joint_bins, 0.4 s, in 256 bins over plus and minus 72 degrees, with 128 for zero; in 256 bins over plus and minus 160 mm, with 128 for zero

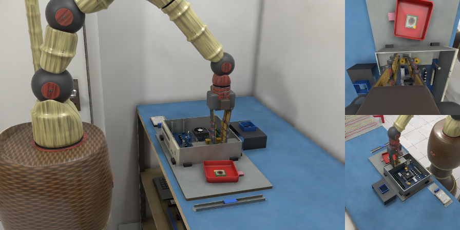R joints 1 16 34 89 1 40 87, 599 -4 95, 1 1 -100, -100 -4 -1, 26. Torso joints 250. Camera 184 -1145 686, 19 90 -39, 98 -20 1

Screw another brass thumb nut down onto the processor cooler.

128 128 128 128 128 128 128 20 128
